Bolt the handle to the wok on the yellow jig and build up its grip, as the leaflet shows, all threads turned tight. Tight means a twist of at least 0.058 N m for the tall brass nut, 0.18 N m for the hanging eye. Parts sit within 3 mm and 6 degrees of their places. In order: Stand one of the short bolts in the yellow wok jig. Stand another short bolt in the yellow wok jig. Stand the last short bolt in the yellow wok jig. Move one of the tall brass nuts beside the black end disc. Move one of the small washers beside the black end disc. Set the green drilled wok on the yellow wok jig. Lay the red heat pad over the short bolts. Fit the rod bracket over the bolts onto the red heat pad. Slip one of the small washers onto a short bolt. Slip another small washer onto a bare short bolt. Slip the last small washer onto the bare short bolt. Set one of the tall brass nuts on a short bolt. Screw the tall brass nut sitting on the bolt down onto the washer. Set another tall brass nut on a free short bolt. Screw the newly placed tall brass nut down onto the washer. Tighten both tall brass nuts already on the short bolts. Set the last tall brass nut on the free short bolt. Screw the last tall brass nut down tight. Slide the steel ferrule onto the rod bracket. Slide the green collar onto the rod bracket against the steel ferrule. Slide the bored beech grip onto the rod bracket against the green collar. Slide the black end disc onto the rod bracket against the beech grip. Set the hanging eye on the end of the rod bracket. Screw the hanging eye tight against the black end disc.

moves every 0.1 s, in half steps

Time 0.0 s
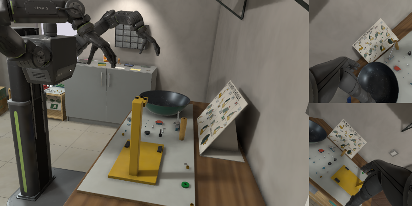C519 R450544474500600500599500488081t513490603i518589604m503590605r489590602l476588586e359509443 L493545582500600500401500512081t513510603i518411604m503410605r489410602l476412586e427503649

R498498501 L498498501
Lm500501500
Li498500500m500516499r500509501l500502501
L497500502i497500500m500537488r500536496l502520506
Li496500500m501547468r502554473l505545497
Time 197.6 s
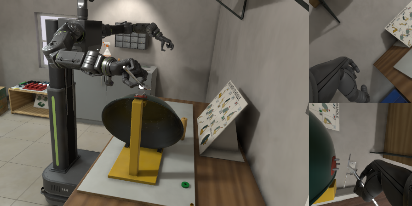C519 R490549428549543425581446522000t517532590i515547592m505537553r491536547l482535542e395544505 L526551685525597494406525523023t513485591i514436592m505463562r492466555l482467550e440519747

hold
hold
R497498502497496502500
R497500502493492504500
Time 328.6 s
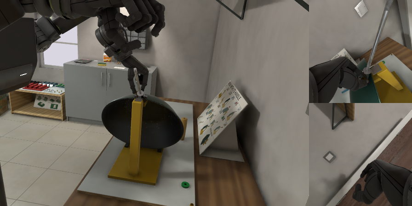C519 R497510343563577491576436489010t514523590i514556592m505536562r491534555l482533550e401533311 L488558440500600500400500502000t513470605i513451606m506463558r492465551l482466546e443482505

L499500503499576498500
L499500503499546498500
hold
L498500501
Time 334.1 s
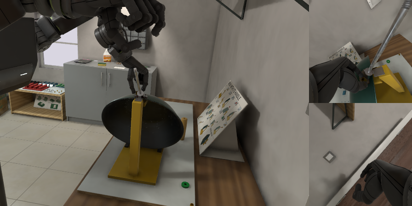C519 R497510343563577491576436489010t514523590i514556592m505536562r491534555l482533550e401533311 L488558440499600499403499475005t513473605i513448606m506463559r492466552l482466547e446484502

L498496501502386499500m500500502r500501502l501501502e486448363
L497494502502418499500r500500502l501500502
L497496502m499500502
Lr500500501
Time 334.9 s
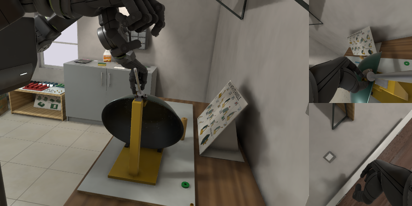C519 R497510343563577491576436489010t514523590i514556592m505536562r491534555l482533550e401533311 L488558440500600500430500429005t513473605i513448606m505463562r492466555l482467550e444477484

hold
Lt500494500i501506500
L498500504t500497499i501505499
Lt500495498i501506498m500500498r500500498l500500498
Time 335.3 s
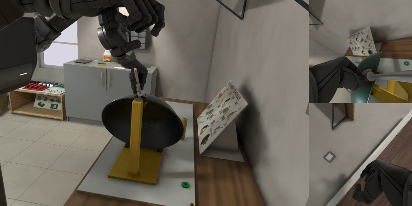C519 R497510343563577491576436489010t514523590i514556592m505536562r491534555l482533550e401533311 L488558440500600500430500429001t513471605i513451606m505463562r492466555l482467550e444477484

Lm500500497
Lr500500497
L498500501m501500498l500500498
L498502501500516500500
L498502501500546500500
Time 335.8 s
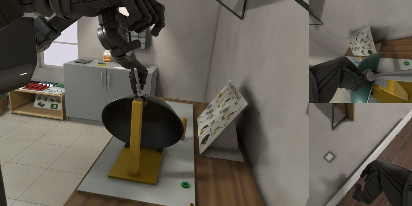C519 R497510343563577491576436489010t514523590i514556592m505536562r491534555l482533550e401533311 L488558440500600500429500430001t512470605i513451606m506463559r492466552l482467547e444478485

L498500504500572500500t501495498m500500499r500499499l500499499e491494554
L498500504499586498500
L498500504499590498500e494514585
L498500501498592501500e508544605
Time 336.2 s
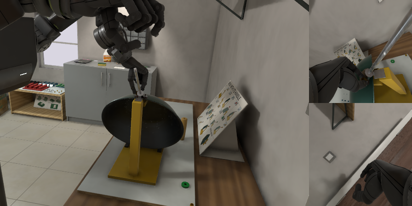C519 R497510343563577491576436489010t514523590i514556592m505536562r491534555l482533550e401533311 L488558440500600501408500462001t513471604i513451606m506463558r492466551l482466546e442477495

L498500501498592501500e509560612
L499500503500592500500e508570610
L498500504499574498500e504562586
L498498504499546498500
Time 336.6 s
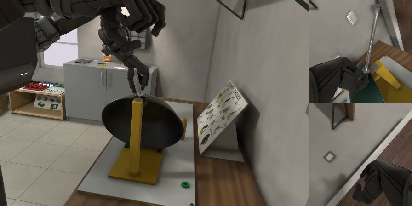C519 R497510343563577491576436489010t514523590i514556592m505536562r491534555l482533550e401533311 L488558440500600501402500520001t513471604i513451606m506463558r492465551l482466546e444487513

hold
L498500501
hold
hold
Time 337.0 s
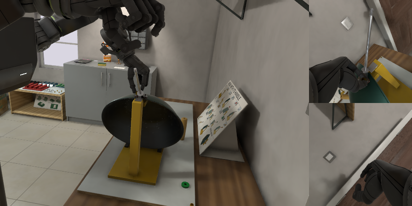C519 R497510343563577491576436489010t514523590i514556592m505536562r491534555l482533550e401533311 L488558440500600500404500528001t513471604i513451606m506463558r492465551l482466546e443490516

hold
Lt500496499i501504498
L498498501500498500500t500499500i500501500
L498498501500496500500t500501500i500499500
L498496501500488500500t500501500i500499500
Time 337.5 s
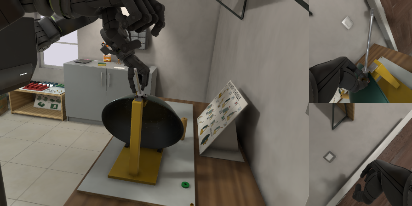C519 R497510343563577491576436489010t514523590i514556592m505536562r491534555l482533550e401533311 L488558440500600500404500527002t513472605i513450606m506463558r492465551l482466546e444489516

L497498502500456500500t500502500i500498500
L497498502500420500500t500502500i499498500
L496498501500396500500e512458399
L497498499502384499500t500500499i500498500m500500502r500500502l500500501e497434365
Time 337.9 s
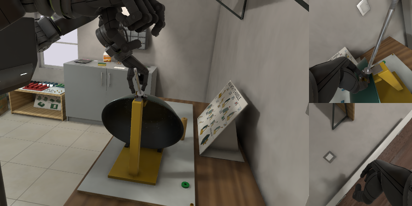C519 R497510343563577491576436489010t514523590i514556592m505536562r491534555l482533550e401533311 L488558440499600499401499483005t513474605i513449606m506463558r492465551l482466546e446486507

L497498499502382499500t500499500m500501503l500501502e484430350
L498496501502386499500l501501502
L497494502501418497500i500500499m500500502r500501503l501501503e496482411
Lm500500502r500500502l500500501
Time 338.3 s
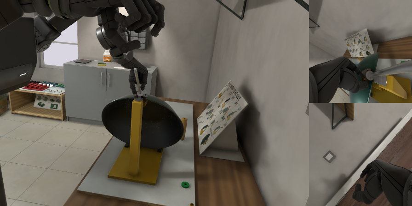C519 R497510342563577491576436488010t514523590i514556592m505536562r491534555l482533550e401533311 L488558440500600500425499434004t513473605i513448606m506464561r492466554l482467549e444478487

L499498506l500500501
L498500504500496500500r500500501
Ll500500501
hold
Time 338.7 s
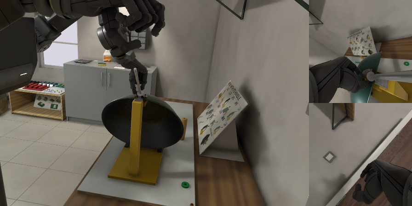C519 R497510343563577491576436489010t514523590i514556592m505536562r491534555l482533550e401533311 L488558440500600500430500429004t513473605i513448605m506464562r492466556l482467550e444477485

Lt499495500i500503501
L499500503
Lt499495500i500504500
Lt500498499
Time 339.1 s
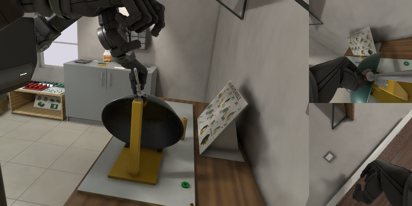C519 R497510343563577491576436489010t514523590i514556592m505536562r491534555l482533550e401533311 L488558440500600500430500429001t512470605i513450606m506464562r492466556l482467550e444478484

Lt501493497i501507497m500500499r500500499l500500499
Lt501488496i502511496m500500497r500500497l500500498
Lt501487495i502512495l501500498
Li502511496m500500497l501500498
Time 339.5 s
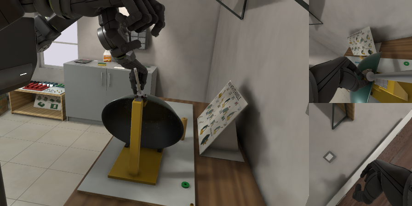C519 R497510343563577491576436489010t514523590i514556592m505536562r491534555l482533550e401533311 L488558440500600500430500429000t513469604i513451605m506463560r492466553l482467548e444478484

L498500504500516500500m500500497r500500498l501499498
L498500504500546500500r500500498
L498500504500572500500m500500497r499500498l500500498
L498500504500586500500r499500498l500500498e491498569
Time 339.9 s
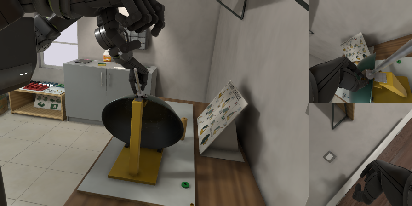C519 R497510342563577491576436489010t514523590i514556592m505536562r491534555l482533550e401533311 L488558440500600500413500450000t512469604i514451605m506463557r492466551l482466546e443477489

L497500502500590500500e495514583
L498500501500592500500t502488496m500500498r500500498l500500498e505542602
L498500501499592498500e509560612
L499500503497592499500
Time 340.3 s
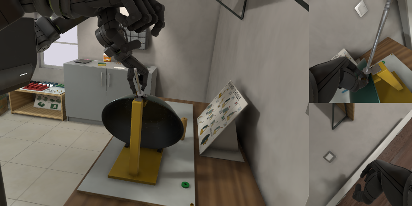C519 R497510343563577491576436489010t514523590i514556592m505536562r491534555l482533550e401533311 L488558440500600501400500502000t513469604i514451605m506463554r492466549l482466544e443482505

L501498504499576498500m500499498r500499499l500499499e498550580
L499498503499546498500
hold
hold
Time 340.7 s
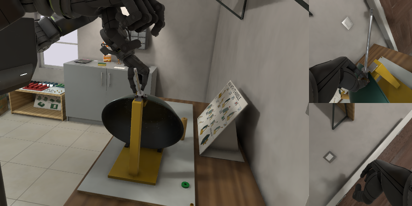C519 R497510343563577491576436489010t514523590i514556592m505536562r491534555l482533550e401533311 L488558440501600500404500528000t513469604i514451605m506462553r492465548l482465543e443488515

L498500501r500499499
hold
Lt501491497i501508497
Lt500497499i500503499
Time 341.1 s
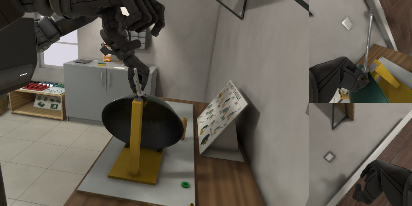C519 R497510343563577491576436489010t514523590i514556592m505536562r491534555l482533550e401533311 L488558440500600500404500528000t513469604i513451605m506462553r492465547l482465543e443488515

L498498501500498500500t500501500i500499500r500501501
L498498501500496500500t500501500i500499500
L498496501500488500500t500501500i500498500
L497498502500456500500t500501500
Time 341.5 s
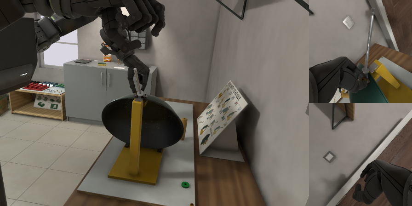C519 R497510343563577491576436489010t514523590i514556592m505536562r491534555l482533550e401533311 L488558440500600500403500524003t513472604i513449605m506462553r492466548l482465543e443488515

L497498502500420500500
L498498501500396500500e517466402
L497498499500386500500t500501500m500501504r500500502l500500501e502444374
L497498499500382500500e485434351
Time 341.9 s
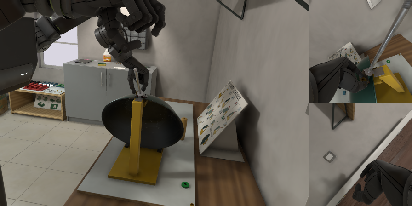C519 R497510343563577491576436489010t514523590i514556592m505536562r491534555l482533550e401533311 L488558440499600500403499475004t513472604i513449605m506463553r492466549l482465543e445483502

L496496501502386499500m500501504e485452361
L497496502502418499500r500500502l500500501
L497496502502456499500m500500502r500500503
Ll501502503
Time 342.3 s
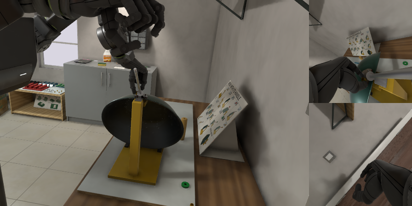C519 R497510342563577491576436488010t514523590i514556592m505536562r491534555l482533550e401533311 L488558440500600500429500429004t513473604i513448605m506464558r492466552l481465545e443477484

Lm500500502
Lr500500502
Lm499500502l500500501
L498500501t500495500i500504500m499500503r500500502l500500503
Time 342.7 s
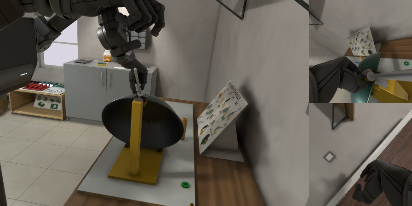C519 R497510343563577491576436489010t514523590i514556592m505536562r491534555l482533550e401533311 L488558440500600500430500429004t513473604i513448605m505464560r492466554l482467548e443477484

hold
Li500505500
Lt500498499i500503499
Lt500494498i501507498m500500499r500500499l500500499
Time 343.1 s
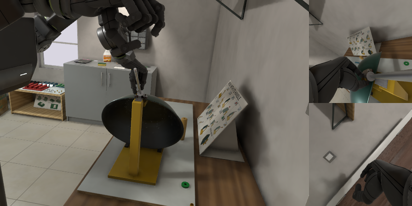C519 R497510343563577491576436489010t514523590i514556592m505536562r491534555l482533550e401533311 L488558440500600500430500429001t513471605i513451606m505464562r492466555l482467550e443477484

Lt501489496i502511496m500500497r500500497l500500498
Lt501488496i502511496l501500498
L498502501t501487496i502512496m500500497l501500498
L499502503500516500500m500500497r500500498l501499498
